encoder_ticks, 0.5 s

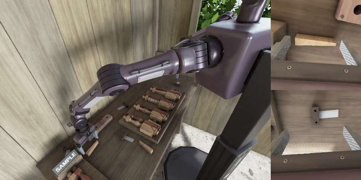R joints 97 26 -128 80 -55 12 -69, 539 -177 931, 0 1 -100, 58 -81 -1, 110. L joints 69 83 -121 58 -42 23 -68, 271 696 849, 0 0 -100, 60 -80 0, 101. Torso joints 846. Base. Camera -259 608 1546, 74 -32 -59, -43 -90 -6
3148,2341,590,2961,1419,2180,1259,110,2831,2995,671,2704,1575,2304,1277,101,846,0,0,2048

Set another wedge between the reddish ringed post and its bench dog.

3148,2341,590,2962,1419,2179,1260,110,2768,2952,664,2668,1644,2332,1330,101,846,0,0,2048
